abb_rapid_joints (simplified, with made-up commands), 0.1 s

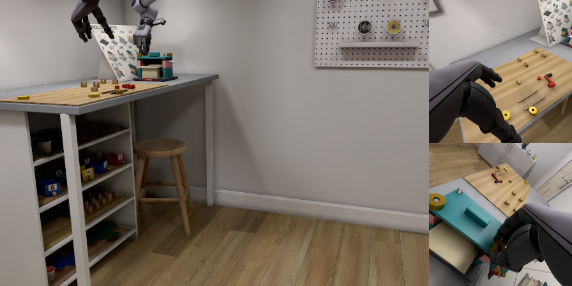R joints 27 34 39 62 -94 -126, 388 -501 934, 0 0 -100, -10 100 0, 19, tips 14 28 125, 22 61 126, 5 62 125, -12 41 58, -27 38 53. L joints -55 15 135 38 -46 -7, 159 200 1010, -12 -41 -90, -98 22 3, 96, tips 15 10 124, 26 -104 125, 5 -104 126, -11 -40 66, -27 -38 59. Torso joints 774. Base. Camera -689 1386 998, 34 -91 -24, -94 -35 -1
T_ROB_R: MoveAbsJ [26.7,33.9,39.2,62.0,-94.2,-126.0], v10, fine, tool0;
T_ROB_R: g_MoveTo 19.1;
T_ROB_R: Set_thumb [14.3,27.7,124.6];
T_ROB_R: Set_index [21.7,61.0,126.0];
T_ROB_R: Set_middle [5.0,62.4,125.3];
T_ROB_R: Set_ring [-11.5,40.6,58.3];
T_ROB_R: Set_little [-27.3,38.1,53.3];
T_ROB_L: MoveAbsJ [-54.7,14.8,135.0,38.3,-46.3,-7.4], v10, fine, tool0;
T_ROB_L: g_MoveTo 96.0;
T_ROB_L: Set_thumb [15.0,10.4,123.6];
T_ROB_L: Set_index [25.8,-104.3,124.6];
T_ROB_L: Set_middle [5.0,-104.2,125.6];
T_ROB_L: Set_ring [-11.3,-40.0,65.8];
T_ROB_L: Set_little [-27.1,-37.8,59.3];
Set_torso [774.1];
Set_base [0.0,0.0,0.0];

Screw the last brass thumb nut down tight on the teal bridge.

T_ROB_R: MoveAbsJ [17.1,37.3,51.4,72.5,-86.3,-108.9], v500, fine, tool0;
T_ROB_R: g_MoveTo 4.4;
T_ROB_R: Set_thumb [16.2,45.7,119.7];
T_ROB_R: Set_index [20.7,50.7,122.6];
T_ROB_R: Set_middle [5.0,56.0,122.6];
T_ROB_R: Set_ring [-11.4,41.0,57.3];
T_ROB_R: Set_little [-27.1,38.6,52.0];
T_ROB_L: MoveAbsJ [-54.8,14.7,135.0,38.4,-46.3,-7.5], v10, fine, tool0;
T_ROB_L: Set_thumb [15.2,11.1,123.3];
T_ROB_L: Set_index [25.9,-104.6,125.4];
T_ROB_L: Set_middle [5.0,-103.5,125.7];
T_ROB_L: Set_ring [-11.5,-40.3,65.3];
T_ROB_L: Set_little [-27.3,-37.7,59.4];
Set_base [-0.1,0.0,0.0];
